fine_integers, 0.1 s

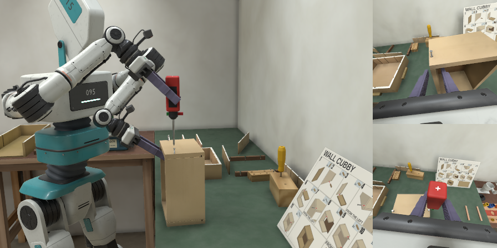R 565 -63 431, 61 36 -71, 51 -86 0, 42. L 421 72 197, 64 52 -57, 63 -78 0, 40. Base. Camera 1162 -1036 577, -49 85 -20, 87 50 -2
56450,-6287,43062,-26343,-7163,-10910,4160,42082,7245,19726,-23936,-8436,-12497,4000,0,0,0

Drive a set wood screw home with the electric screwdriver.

56417,-6307,43149,-26339,-7159,-10923,147,43757,8566,18224,-23983,-8470,-12493,4000,3,2,1
